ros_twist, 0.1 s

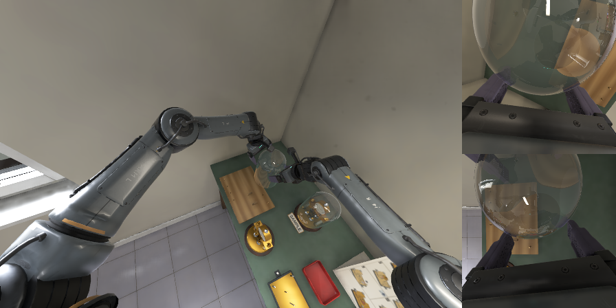R 650 42 224, 21 44 -87, 91 -42 0, 94. L 703 161 216, 19 -31 -93, -86 40 -31, 94. Base. Camera 221 40 880, 49 32 -81, 55 -84 0

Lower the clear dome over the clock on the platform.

right_twist: {linear: {x: 0.000, y: 0.000, z: 0.000}, angular: {x: 0.00, y: 0.00, z: 0.00}}
right_gripper: {position: 0.094}
left_twist: {linear: {x: 0.000, y: 0.000, z: 0.000}, angular: {x: 0.00, y: 0.00, z: 0.00}}
left_gripper: {position: 0.094}
cmd_vel: {linear: {x: -0.038, y: -0.011}, angular: {z: 0.04}}
